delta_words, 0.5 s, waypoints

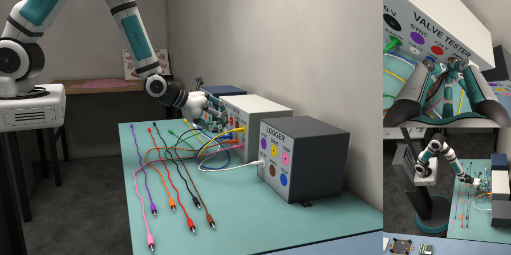R 101 271 964, 85 50 19, 6 26 -96, 5, tips 0 -8 142, 10 -3 143, 5 7 142, -5 13 145, -13 -7 144. Base. Camera 393, 0 29 96, 100 1 0

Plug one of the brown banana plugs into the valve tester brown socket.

R right 15 down 4 near 9 tipnear 2 ccw 1 tipleft 7 close 5t500508495i486505490m492489491r505473482l515520486 B500500500
